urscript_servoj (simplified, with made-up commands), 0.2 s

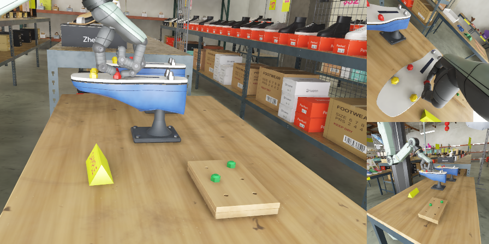R joints -66 -3 123 6 -92 -11, 213 392 161, -3 -14 -99, 20 97 -14, 0, tips 23 42 128, 24 71 131, 8 52 85, -13 49 75. Torso joints 721. Base. Camera 932 64 297, -77 56 -29, 57 82 6
servoj([-1.1510, -0.0583, 2.1544, 0.1055, -1.6018, -0.1854])
rq_move(254)
set_thumb([0.023, 0.042, 0.128])
set_index([0.024, 0.071, 0.131])
set_middle([0.008, 0.052, 0.085])
set_ring([-0.013, 0.049, 0.075])
set_torso([0.721])
set_base([0.000, 0.000, 0.0000])

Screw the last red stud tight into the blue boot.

servoj([-1.2355, -0.0788, 2.1748, -0.0819, -1.5981, 0.1514])
set_thumb([0.023, 0.049, 0.125])
set_index([0.026, 0.060, 0.126])
set_middle([0.008, 0.052, 0.081])
set_ring([-0.013, 0.049, 0.073])
set_base([0.000, 0.000, 0.0002])
